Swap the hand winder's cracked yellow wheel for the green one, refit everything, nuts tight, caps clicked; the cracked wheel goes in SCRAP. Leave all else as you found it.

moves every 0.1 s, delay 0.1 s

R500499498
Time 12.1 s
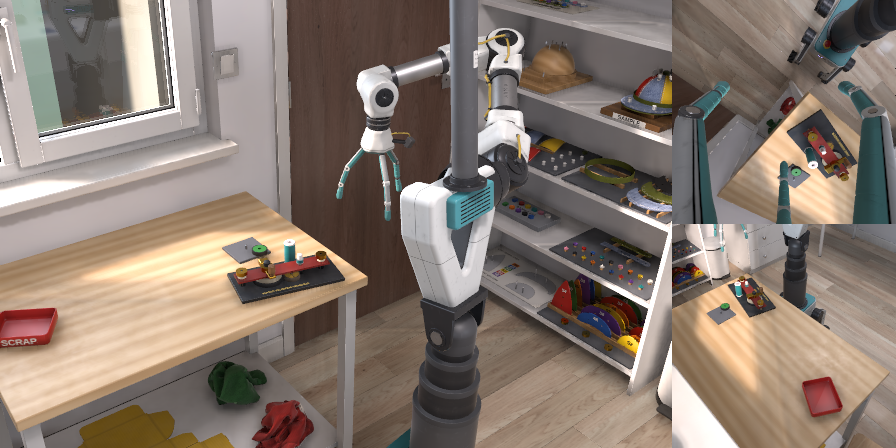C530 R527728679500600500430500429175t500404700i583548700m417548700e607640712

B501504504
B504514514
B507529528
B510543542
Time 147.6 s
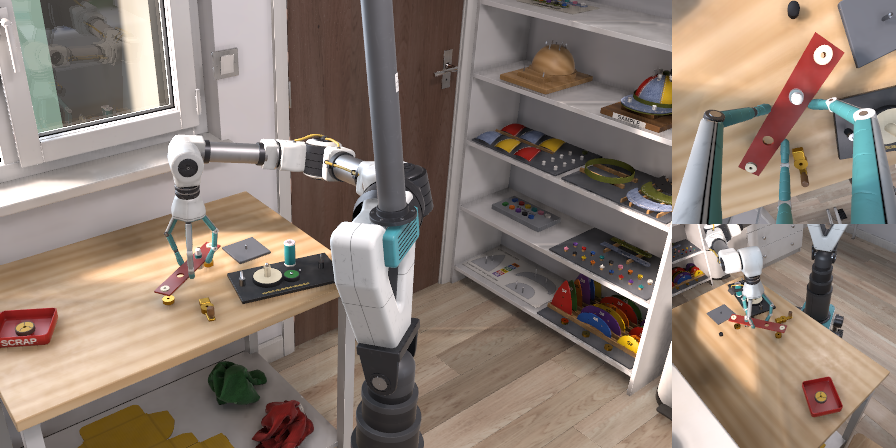C530 R408761652496600501592504462068t500471701i539525699m461525700e492701684

R501492498
hold
hold
R500498499
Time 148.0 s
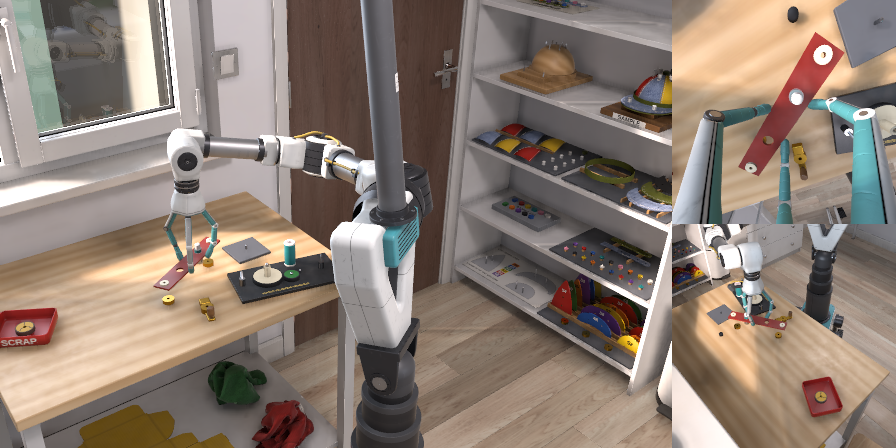C530 R408757652496600501592504462068t500471701i539525699m461525700e492700684

R502497499
R514489500500505500500
R529481501500511500500
R544477502500516500500
R552479503500519500500
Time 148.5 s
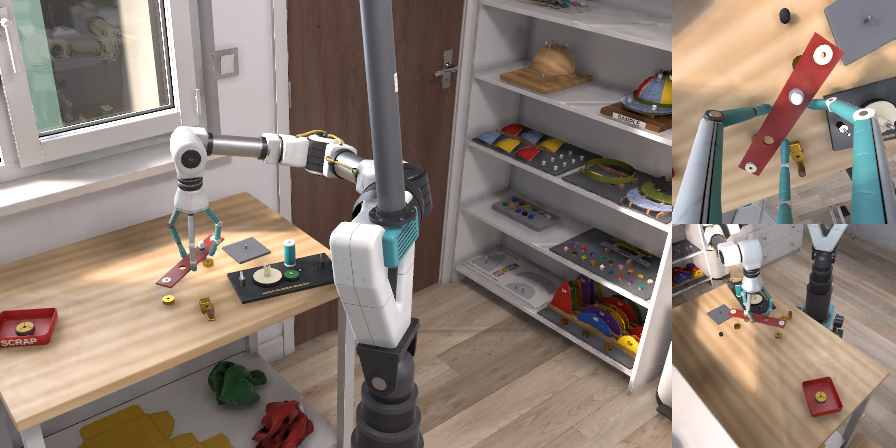C530 R412755652496600501590504458068t500471701i539525699m461525700e495699686

R555483502500520499500
R556486502500521499500
R557489502500521499500
R558492503500521500500
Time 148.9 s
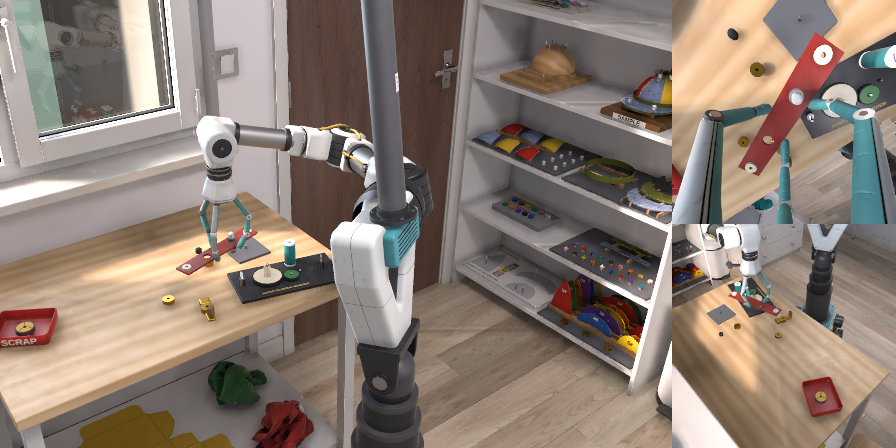C530 R430749653496600502578504438068t500471701i539525699m461525700e509697692

R558496503500521500500e553492511
R557500503500522500500
R557504502499522499500
R555509502499521499500
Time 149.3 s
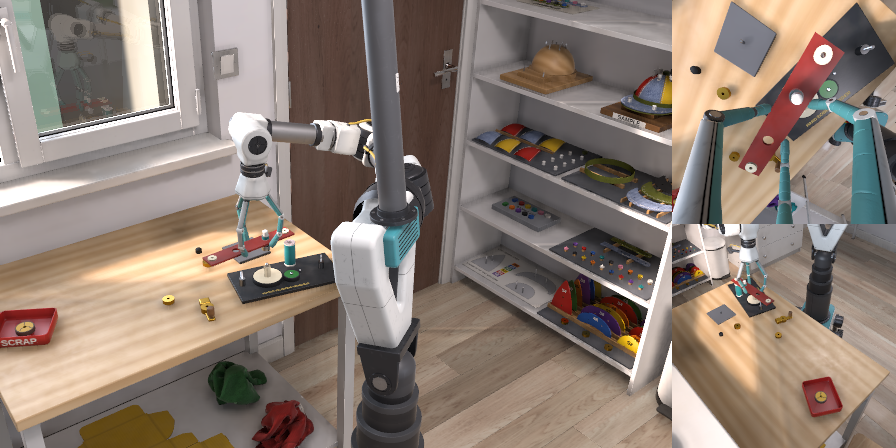C530 R451748655496600504559505420068t500471701i539525699m461525700e527695696

R545519501500516499500
R531528500500511500500
R516523500500506500500
R507512499
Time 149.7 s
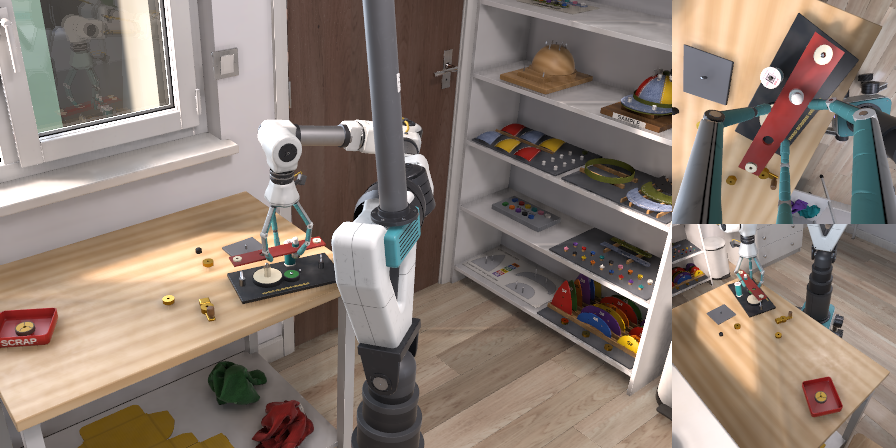C530 R467754655497600504541505409068t500471701i539525699m461525700e545694697

hold
hold
hold
R499501499
R499504499
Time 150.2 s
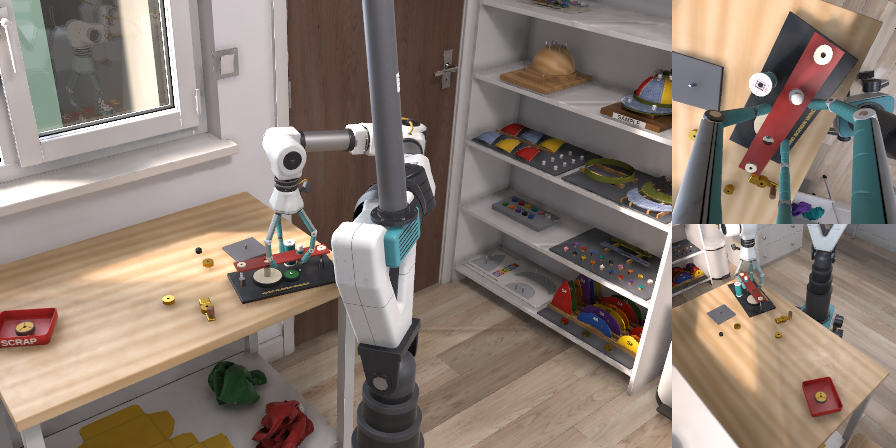C530 R469757655497600504538505408068t500471701i539525700m461525700e547694696

R499505499
R499505499
R500504499
R500503499
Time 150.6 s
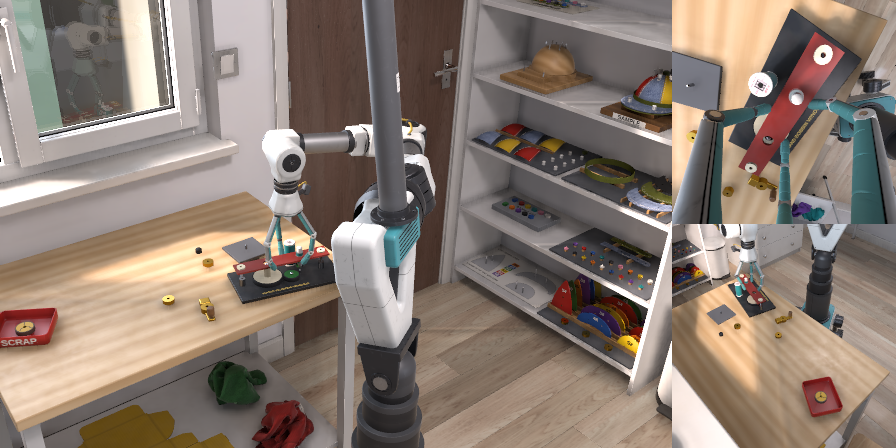C530 R468759656497600504539504408068t500471701i539525700m461525700e547695696

R500502499
R500500498
R501499498
R501499498
